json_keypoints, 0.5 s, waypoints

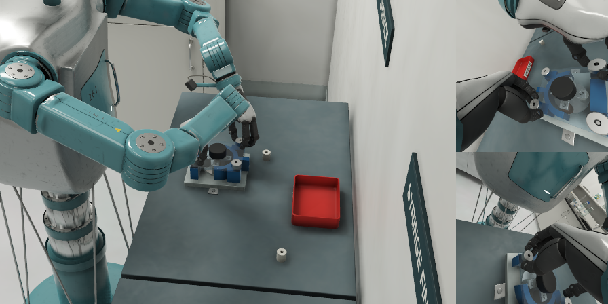R 369 -41 74, 0 0 -100, -79 61 0, 21, tips 15 28 125, 25 65 126, 6 65 125. L 471 45 73, 0 0 -100, -75 66 0, 22, tips 14 -28 125, 24 -64 125, 6 -65 126. Base. Camera 600 -1296 1062, -9 79 -61, 99 12 0
{"right": {"points": [368.6, -40.9, 193.9, 385.0, -54.0, 74.0, 352.4, -28.8, 73.9], "thumb": [14.6, 28.4, 124.7], "index": [25.2, 64.5, 126.0], "middle": [5.8, 64.7, 125.3]}, "left": {"points": [470.9, 44.8, 192.7, 455.5, 59.1, 72.7, 486.8, 31.2, 72.7], "thumb": [14.1, -27.7, 125.0], "index": [23.6, -64.5, 125.4], "middle": [5.9, -64.7, 125.7]}, "base": [0.0, 0.0, 0.000]}

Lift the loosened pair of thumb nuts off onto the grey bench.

{"right": {"points": [367.8, -42.5, 193.4, 367.6, -66.7, 73.4, 367.9, -18.4, 73.4], "thumb": [15.6, 24.4, 123.8], "index": [24.2, 68.9, 125.9], "middle": [5.8, 68.2, 125.3]}, "left": {"points": [472.7, 45.3, 192.5, 474.4, 70.8, 72.7, 470.7, 21.7, 72.3], "thumb": [15.0, -24.3, 124.0], "index": [23.6, -68.3, 125.5], "middle": [5.9, -68.7, 125.7]}, "base": [-0.1, 0.0, 0.000]}
